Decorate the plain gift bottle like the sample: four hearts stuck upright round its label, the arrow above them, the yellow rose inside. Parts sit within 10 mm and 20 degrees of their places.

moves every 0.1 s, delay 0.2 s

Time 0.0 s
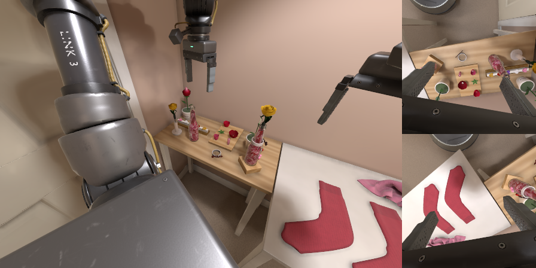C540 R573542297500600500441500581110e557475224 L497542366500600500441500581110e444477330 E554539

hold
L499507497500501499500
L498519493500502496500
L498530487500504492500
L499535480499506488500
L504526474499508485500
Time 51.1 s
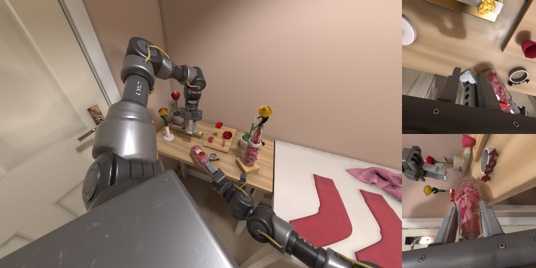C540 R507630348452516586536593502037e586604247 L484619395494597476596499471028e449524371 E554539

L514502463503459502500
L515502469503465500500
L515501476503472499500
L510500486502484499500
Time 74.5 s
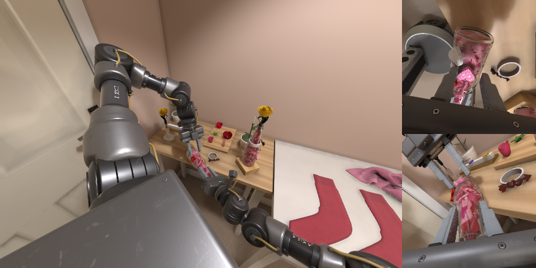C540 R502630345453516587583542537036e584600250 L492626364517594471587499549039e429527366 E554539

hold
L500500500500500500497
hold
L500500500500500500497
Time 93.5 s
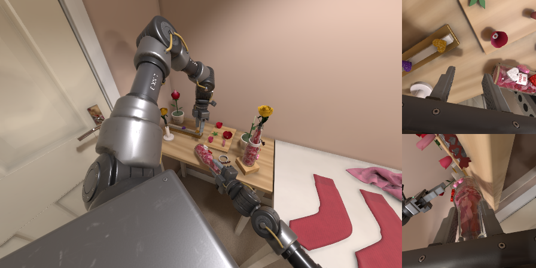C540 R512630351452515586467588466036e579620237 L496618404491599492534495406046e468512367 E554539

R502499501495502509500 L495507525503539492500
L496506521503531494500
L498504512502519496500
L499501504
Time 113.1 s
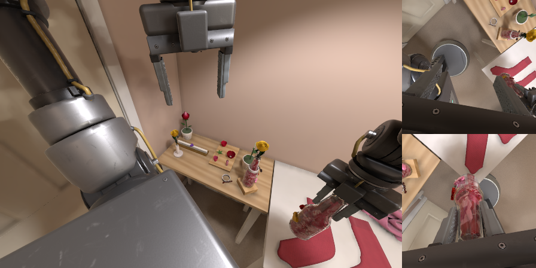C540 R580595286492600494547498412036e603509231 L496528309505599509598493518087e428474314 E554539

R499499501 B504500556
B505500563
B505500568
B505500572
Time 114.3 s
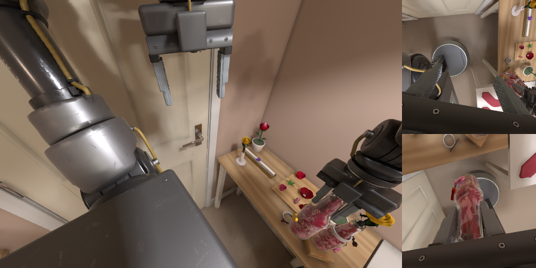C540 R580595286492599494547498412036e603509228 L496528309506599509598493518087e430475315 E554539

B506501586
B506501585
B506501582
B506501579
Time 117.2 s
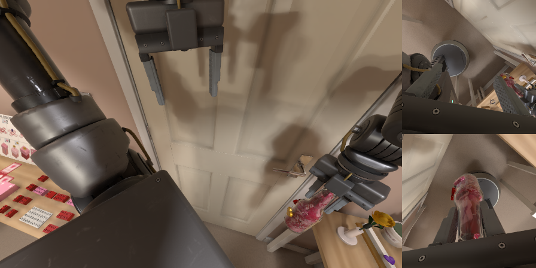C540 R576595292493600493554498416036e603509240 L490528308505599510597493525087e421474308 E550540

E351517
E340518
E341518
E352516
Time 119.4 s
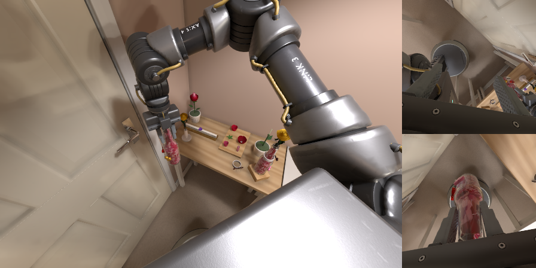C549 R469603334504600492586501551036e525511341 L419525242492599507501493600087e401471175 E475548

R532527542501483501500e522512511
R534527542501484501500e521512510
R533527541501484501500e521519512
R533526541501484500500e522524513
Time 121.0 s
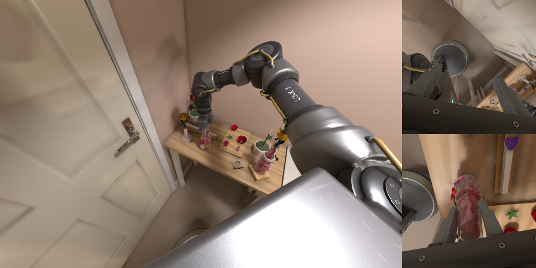C549 R505642380508600499533498594036e547542355 L419524242492599507501493600087e401471175 E475548

hold
hold
hold
hold
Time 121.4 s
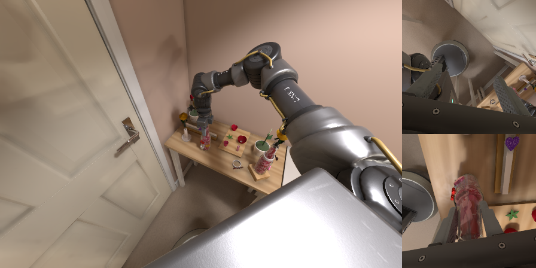C549 R505643380508600499533498594036e546542356 L419524242492599507501493600087e401471176 E475548

R500505499500499500525
hold
hold
hold
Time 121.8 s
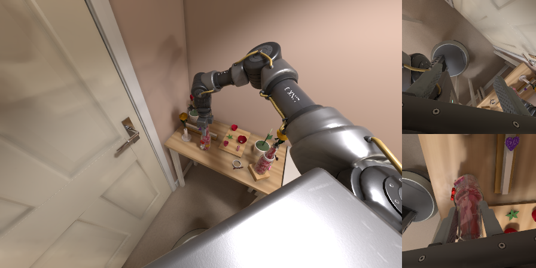C549 R505643380508600499533498594038e546542355 L419524242492599507501493600087e401471176 E475548

hold
hold
R501499500
R500489500
R499475500
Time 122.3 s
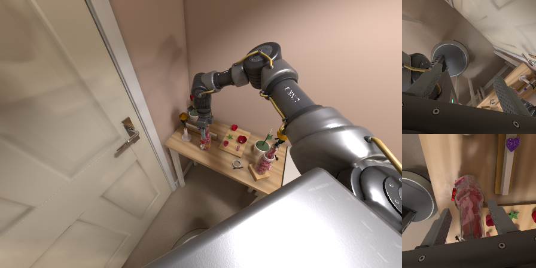C549 R505643380508600499532498595061e546542355 L419524242492599507501493600087e401471176 E475548

R497463500
R497457499
R496456499
R499460499500502500500
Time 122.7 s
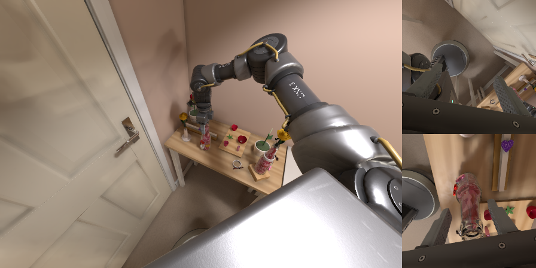C549 R505633380508600499532498595061e547537354 L419524242492599507501493600087e401471175 E475548

R504467498500503499500
R515479493501508497503
R529495486501514496500
R540512480501519497505
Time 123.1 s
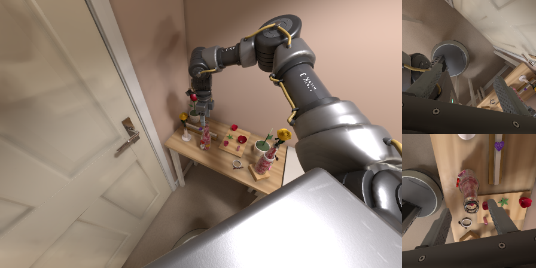C549 R505619379508600499535498594061e549528352 L419524242492599507501493600087e402471175 E475548

R545523477500521497500
R545530475499521498500e539516502
R541534474498520498500
R538537473498520499500
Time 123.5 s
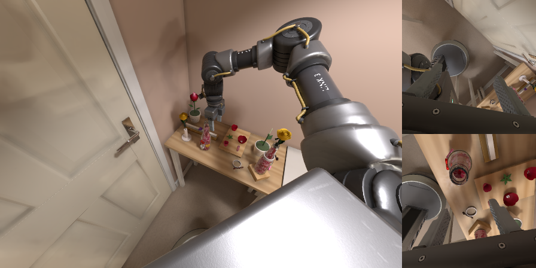C549 R520623372513599498557494582066e561529353 L419524242492599507501493600087e401471175 E475548

R535540473498520499500
R532541474498519500503
R530543474497519500500
R530544474496519500500
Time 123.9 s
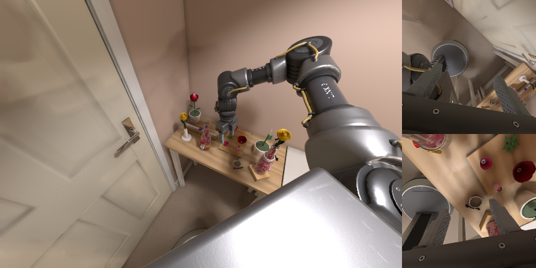C549 R534638362513599492576495564066e575538353 L419525242492599507502493600087e401471175 E475548

R529544475495518501500
R527541478496515501500
R524535482497511501500
R518524488498506501500e517521493
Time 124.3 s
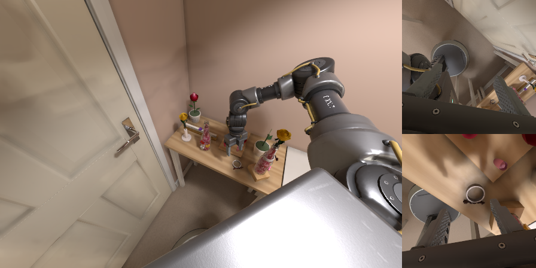C549 R547657351509598483591499542069e589553350 L419525242492599507501493600087e401471175 E475548

R509511494e511513495
hold
R499499500
hold
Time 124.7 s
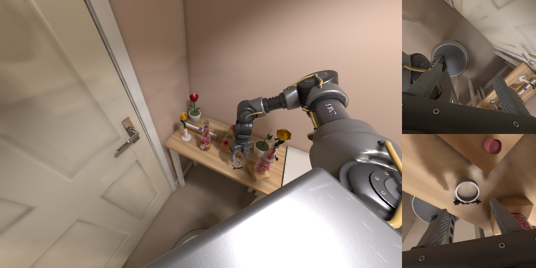C549 R551663348507598481593501537069e593558348 L419524242492599507501493600087e401471175 E475548

R500502500
R500511501497499499500
R500521502495499498500
R499528502496499498500
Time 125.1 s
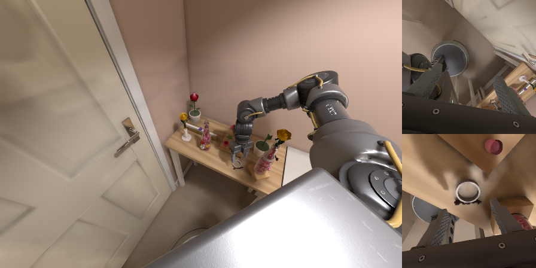C549 R552664348507598481593500537069e594559348 L419525242492599507501493600087e401471175 E475548

R499528501498499499500
R499522500
R500515500
R500508500500500500500
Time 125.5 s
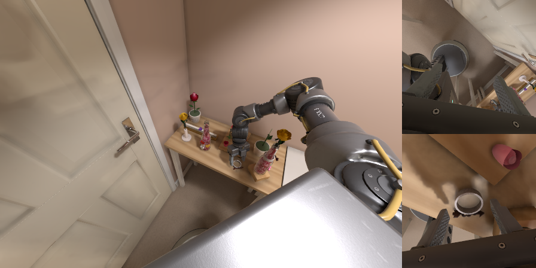C549 R551674348509597476592500538069e588565349 L419525242492599507501493600087e401471175 E475548

hold
hold
R500500500500500500475
hold
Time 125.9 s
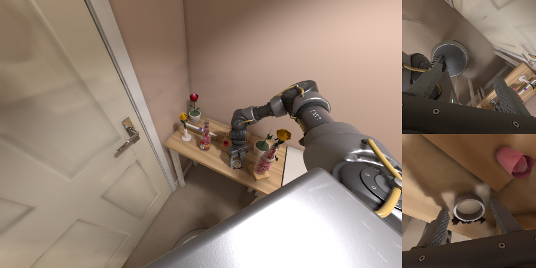C549 R551677348510597476592500538069e586567350 L419525242492599507501493600087e401471175 E475548

hold
hold
hold
hold
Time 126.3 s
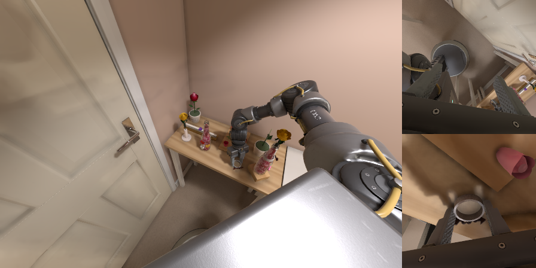C549 R551677348509597476592500538048e586567350 L419525242492599507501493600087e401471175 E475548

R500492500
R500484500
R498471500500502500500
R494461501499505501500
R486452504499509502500e509472499
R478448507499512502500e503470500
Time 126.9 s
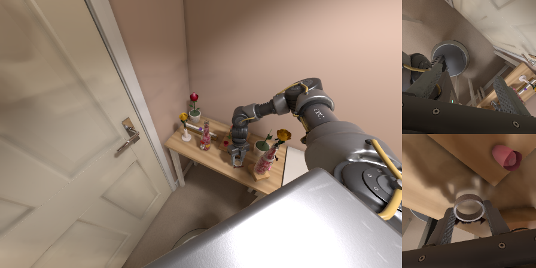C549 R551671348509597476593500538048e588564349 L419525242492599507501493600087e401471175 E475548

R471447510499514502500e497472502
R467448513498515502500e491473503
R466450516498516502500
R466451519499516501500e483470504
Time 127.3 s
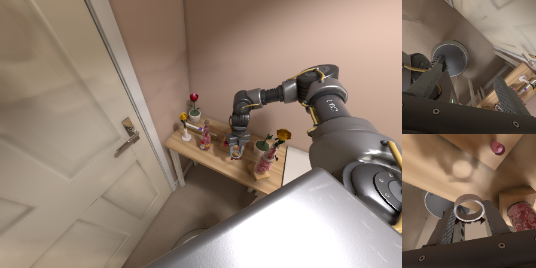C549 R544652351503597475597503524048e590553350 L419524242492599507501493600087e401471175 E475548

R468451521499516500500e479468504
R470452523499516499500e476464503
R470453527499517499500e472465502
R469457531500517498500e467469502
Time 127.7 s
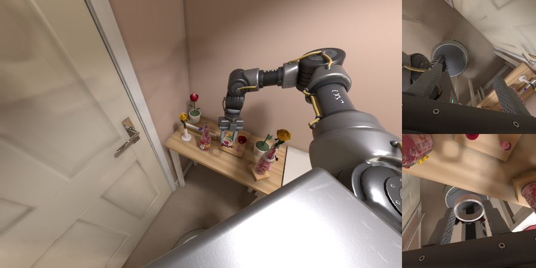C549 R531633358496596473600505503048e584542351 L419525242492599507501493600087e401471175 E475548

R464467535501515498500e457479504
R460479537501513497500e447483504
R461492533501510498500e445491504
R467499527501506498500
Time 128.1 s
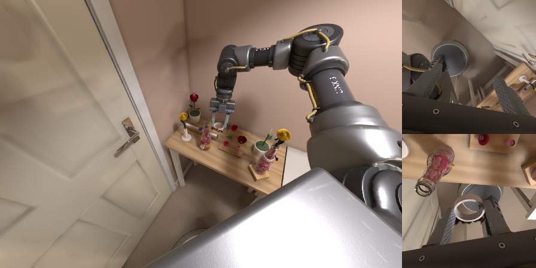C549 R519616369492596474598503481048e572530352 L419525242492599507501493600087e401471176 E475548

R480503515
R492502506
hold
hold
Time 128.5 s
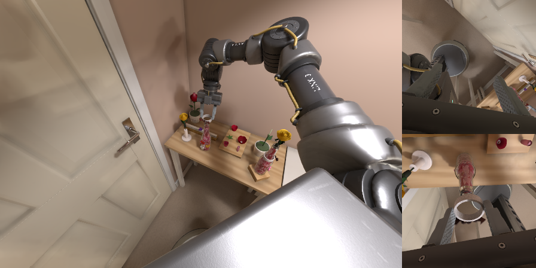C549 R506615380492597475596500471048e554529353 L419525242492599507501493600087e401471175 E475548

hold
hold
hold
hold
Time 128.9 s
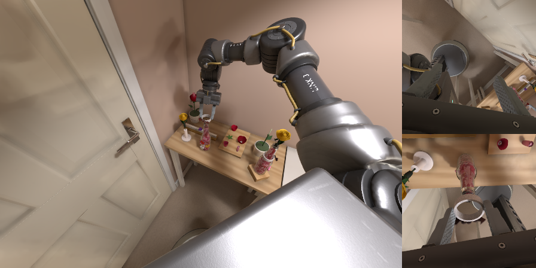C549 R505615380492597476596501471048e553529353 L419525242492599507501493600087e400471175 E475548

hold
R501510500500501500500
R501522500
R500533500
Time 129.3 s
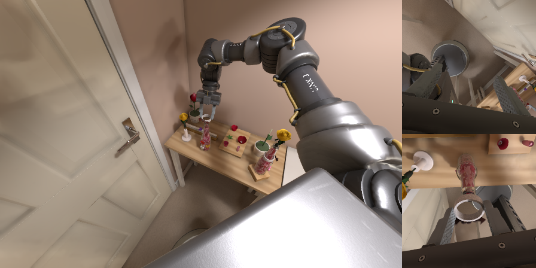C549 R506615380492597476596501471048e553529353 L419525242492599507501493600087e401471175 E475548

R499537501
R500540501
R500539500
R501536499
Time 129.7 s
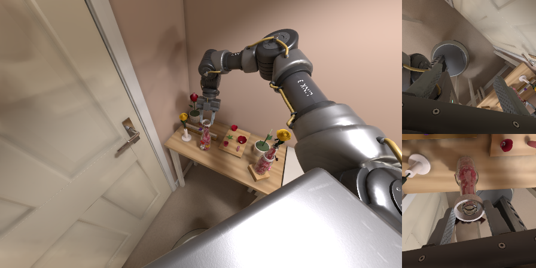C549 R506628380492597475596500471048e552539355 L419525242492599507501493600087e401471175 E475548

R500530500
R500522500
R500514500
R500507500
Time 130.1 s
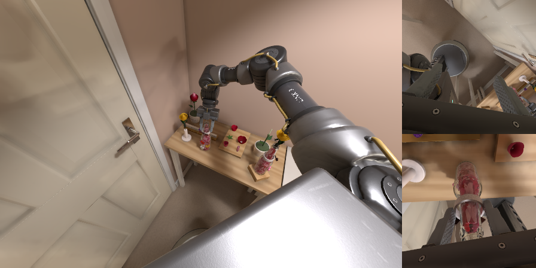C549 R506640380492597475596500471048e551545356 L419525242492599507501493600087e401471175 E475548

hold
hold
hold
hold
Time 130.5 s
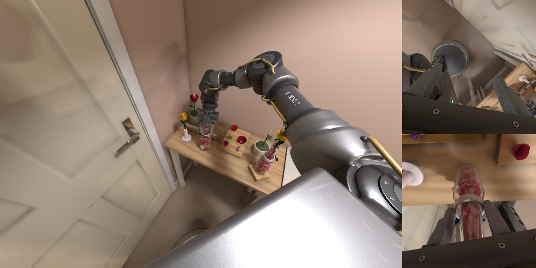C549 R506643380492597476596501471048e550548356 L419525242492599507501493600087e401471175 E475548

hold
R501499500
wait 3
R500500500500500500513
hold
hold
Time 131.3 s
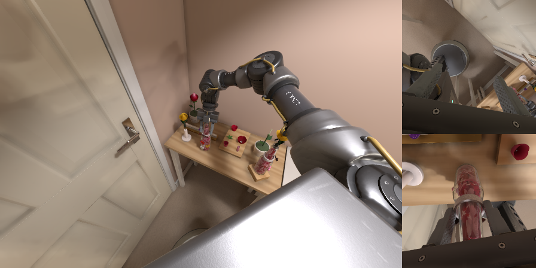C549 R506643380492597476596501471048e551548356 L419525242492599507501493600087e401471175 E475548

hold
R500498500
R500490500
R500479500
R500467500
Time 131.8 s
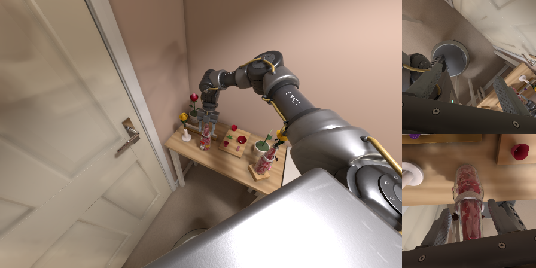C549 R506643380492597476596501471061e551547356 L419525242492599507501493600087e401471175 E475548

R500460499
R500457499
R499456500500499500503
R496456503503493500500e495467493
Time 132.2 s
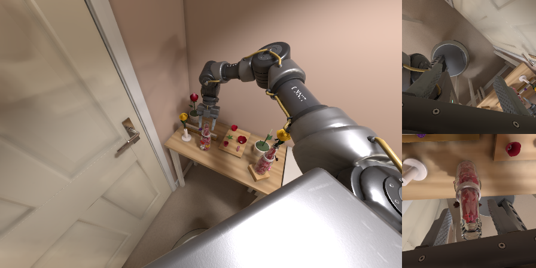C549 R506632380492597476596501471061e552541355 L419525242492599507501493600087e401471175 E475548

R490456508506486500507e486463490
R478467515510479500500e471471490
R467481522513474501504
R458497527514472501500
